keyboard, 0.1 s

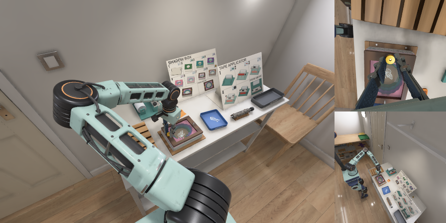R 9 675 501, 0 100 0, -78 0 63, 24. Base. Head -29 46. Camera 767, 0 72 70, 100 0 0

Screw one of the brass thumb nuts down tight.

> a1 e1 x12
